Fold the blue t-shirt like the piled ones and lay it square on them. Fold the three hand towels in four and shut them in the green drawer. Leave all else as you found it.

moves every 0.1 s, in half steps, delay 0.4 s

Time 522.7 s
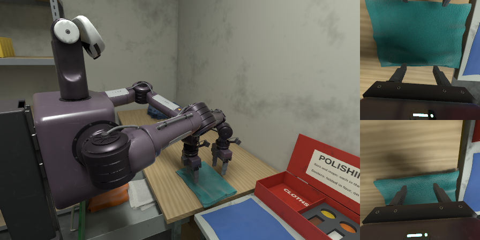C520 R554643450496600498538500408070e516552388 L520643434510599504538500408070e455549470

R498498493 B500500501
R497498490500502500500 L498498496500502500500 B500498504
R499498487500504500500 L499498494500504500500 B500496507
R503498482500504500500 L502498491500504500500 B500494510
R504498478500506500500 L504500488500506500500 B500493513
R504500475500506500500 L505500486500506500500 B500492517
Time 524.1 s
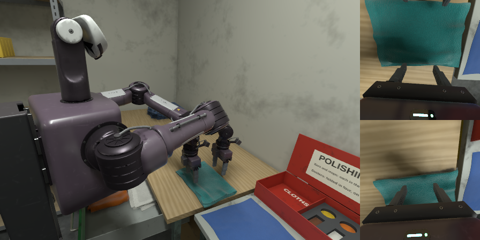C520 R554643449496600498538500408070e525550385 L519643434510599505538501408070e452549465

R503498480500506500500 L500498489500506500500 B500492515
R503498483500504500500 L502498490500504500500 B500494512
R502498487500504500500 L500498494500504500500 B500495510
L499498496 B500497506
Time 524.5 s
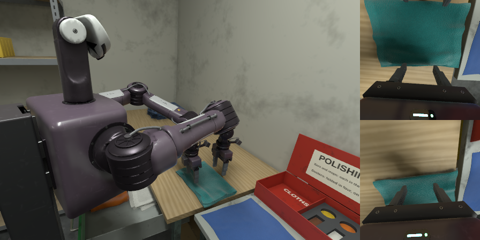C520 R554643449496600499538500408070e532548382 L520643434509599504538501408070e451549462

R497498497
hold
hold
R496500498 L499502501
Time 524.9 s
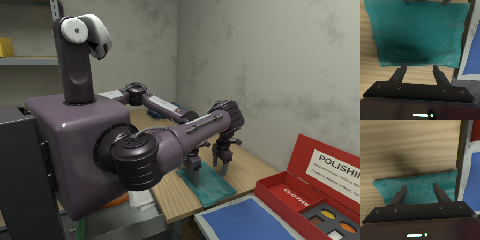C520 R555643449496600499538500408070e536548382 L520643434509599505538501408070e450549460

R496504498500498500500 L501504501500498500500
R496510501500496500500 L503508500501496499500
R494512503500494500500 L504512502500494497500
R494514503501494499500 L506514503500494497500
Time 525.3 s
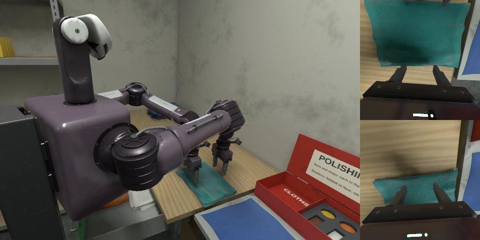C520 R554643449496600499538500408070e536548382 L520643434509599505538501408070e450549459

R494514503501494499500 L507514505
R493514501499496499500 L506514503501496499500
R493514501499496499500 L506516503500494497500
R494514503500494500500 L506516503500494497500
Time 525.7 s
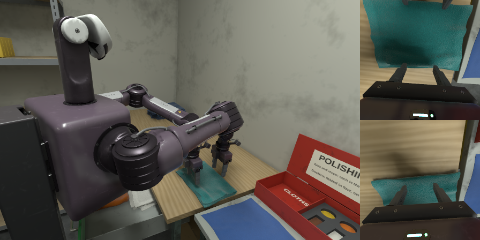C520 R554645450496600499541500409070e536549383 L521645434510599505541500409070e451551459

R494514503500494500500 L506514503500494497500
R494514503500494500500 L507514502501494499500
R493512501501494499500 L506512503501494499500
R494508500 L504508502
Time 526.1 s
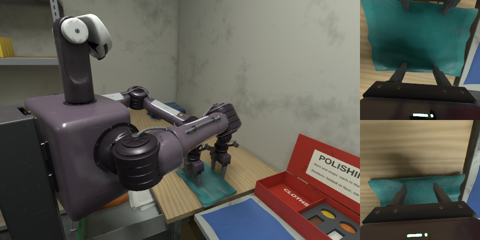C520 R553649451497600498545500411070e535551384 L523649435511599506545500411070e452553458

R496506498500498500500 L501506501500498497500
hold
L497500500
hold
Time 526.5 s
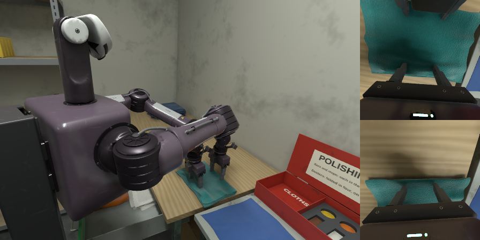C520 R553652452497600499549500413070e534553385 L525652436512599507549500413070e453556457

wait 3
R496498498
L496498501
hold
hold
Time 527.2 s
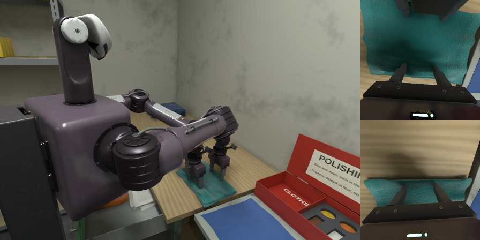C520 R553653452497600498549500413070e533553386 L525653436513599507549500413070e453556457

hold
L497500500
R497502497 L497504500
R497504497 L500506500
R496504498 L500506500
R496504498 L497504500
L497504500
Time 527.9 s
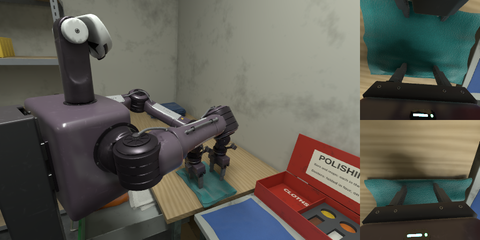C520 R552653452497600498549500413070e533553386 L525653436513599507549500413070e453556457

R497502497 L497506500
R497504497
R497506497 L497504500
L499506501
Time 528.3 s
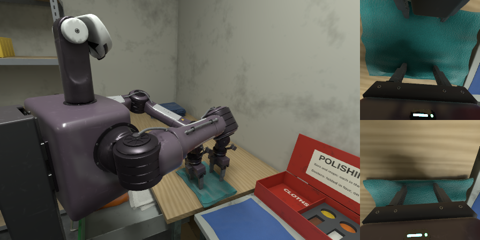C520 R552654452497600498549500413070e533554386 L525654437513599507549500413070e453557457

R496504498
R496506498
L497506500
hold
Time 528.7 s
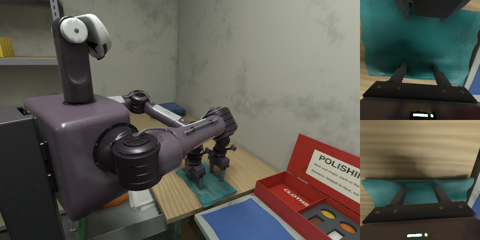C520 R552655452497600498549500413070e533555386 L525655437513599507549500413070e453558457

R499506499
L499506501
R496506498500500500493 L499506501500500500493
hold
R497508497
R497508497499500501504 L499506501500500500504
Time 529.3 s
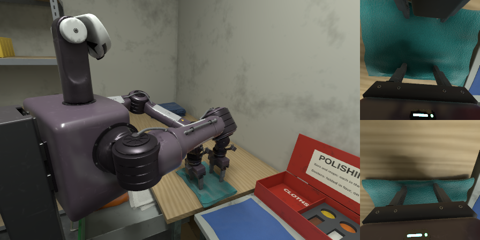C520 R552655452497600498549500413070e533555386 L525655437513599507549500413070e453558457

hold
R497506497500500500503 L499506499
R497506497501502501496 L499506499500500500496
hold
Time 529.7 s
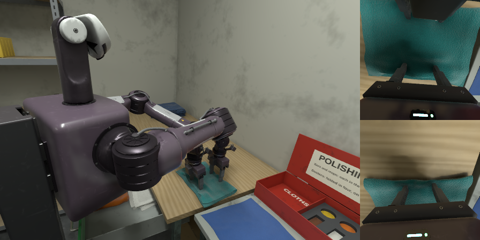C520 R552655452497600499549500413063e533555386 L525655437512599507549500413064e453558456

R499508496500500500500
R499508496500500500493
hold
hold
